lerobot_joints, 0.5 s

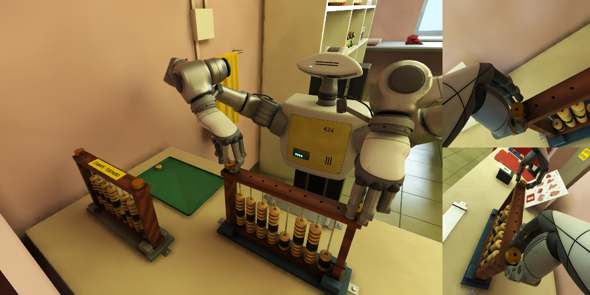R joints 113 74 -77 113 131 -62 -13, 535 -123 244, 1 -1 -100, 23 97 -1, 31, tips 15 27 134, 26 75 136, 6 74 135, -11 44 71. L joints 138 76 -107 132 93 -70 87, 538 181 243, -1 -1 -100, -99 -10 1, 31, tips 15 -27 134, 26 -74 135, 7 -74 135, -11 -44 71. Torso joints 495. Base. Camera 947 169 577, -69 -52 -49, -58 82 -6
{"right_j1.pos": 112.8, "right_j2.pos": 73.6, "right_j3.pos": -76.8, "right_j4.pos": 113.2, "right_j5.pos": 130.6, "right_j6.pos": -62.1, "right_j7.pos": -12.5, "right_grip.pos": 30, "right_thumb_x.pos": 14.7, "right_thumb_y.pos": 27.1, "right_thumb_z.pos": 134.3, "right_index_x.pos": 25.7, "right_index_y.pos": 74.6, "right_index_z.pos": 135.7, "right_middle_x.pos": 6.3, "right_middle_y.pos": 74.1, "right_middle_z.pos": 135.4, "right_ring_x.pos": -10.8, "right_ring_y.pos": 43.5, "right_ring_z.pos": 71.1, "left_j1.pos": 138.5, "left_j2.pos": 75.7, "left_j3.pos": -106.9, "left_j4.pos": 131.8, "left_j5.pos": 93.1, "left_j6.pos": -70.4, "left_j7.pos": 86.9, "left_grip.pos": 30, "left_thumb_x.pos": 14.6, "left_thumb_y.pos": -26.7, "left_thumb_z.pos": 134.3, "left_index_x.pos": 26.0, "left_index_y.pos": -73.6, "left_index_z.pos": 135.3, "left_middle_x.pos": 6.9, "left_middle_y.pos": -73.9, "left_middle_z.pos": 135.5, "left_ring_x.pos": -10.8, "left_ring_y.pos": -43.8, "left_ring_z.pos": 70.8, "t1.pos": 495.3, "forward.pos": 0.0, "left.pos": 0.0, "turn_left.pos": 0.0}

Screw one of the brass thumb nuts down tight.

{"right_j1.pos": 103.6, "right_j2.pos": 55.3, "right_j3.pos": -62.7, "right_j4.pos": 86.8, "right_j5.pos": 148.9, "right_j6.pos": -102.4, "right_j7.pos": -70.8, "right_grip.pos": 30, "right_thumb_x.pos": 14.4, "right_thumb_y.pos": 26.5, "right_thumb_z.pos": 134.2, "right_index_x.pos": 25.6, "right_index_y.pos": 74.1, "right_index_z.pos": 135.6, "right_middle_x.pos": 7.2, "right_middle_y.pos": 74.4, "right_middle_z.pos": 135.4, "right_ring_x.pos": -10.8, "right_ring_y.pos": 43.5, "right_ring_z.pos": 71.2, "left_j1.pos": 144.3, "left_j2.pos": 54.5, "left_j3.pos": -113.7, "left_j4.pos": 117.0, "left_j5.pos": 115.0, "left_j6.pos": -96.2, "left_j7.pos": 140.6, "left_grip.pos": 29, "left_thumb_x.pos": 15.0, "left_thumb_y.pos": -26.2, "left_thumb_z.pos": 134.3, "left_index_x.pos": 26.0, "left_index_y.pos": -73.6, "left_index_z.pos": 135.3, "left_middle_x.pos": 6.8, "left_middle_y.pos": -73.1, "left_middle_z.pos": 135.4, "left_ring_x.pos": -10.9, "left_ring_y.pos": -44.1, "left_ring_z.pos": 70.4, "t1.pos": 495.6, "forward.pos": -0.1, "left.pos": 0.0, "turn_left.pos": 0.0}
